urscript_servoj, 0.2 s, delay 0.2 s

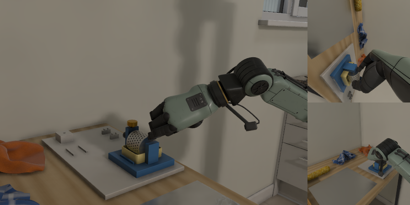R joints 3 -4 117 -31 -62 -29, 566 -151 102, 14 -75 -65, 98 19 0, 20, tips 20 29 148, 20 83 150, 8 53 89, -13 48 80. Torso joints 682. Camera 941 471 378, -47 -84 -26, -88 48 5
servoj([0.0439, -0.0774, 2.0469, -0.5381, -1.0827, -0.5142])
rq_move(210)
set_thumb([0.020, 0.029, 0.148])
set_index([0.020, 0.083, 0.150])
set_middle([0.008, 0.053, 0.089])
set_ring([-0.013, 0.048, 0.080])
set_torso([0.682])

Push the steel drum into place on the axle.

servoj([-0.0292, -0.0797, 2.2226, -0.5576, -1.2646, -0.5518])
rq_move(161)
set_thumb([0.019, 0.013, 0.148])
set_index([0.019, 0.100, 0.150])
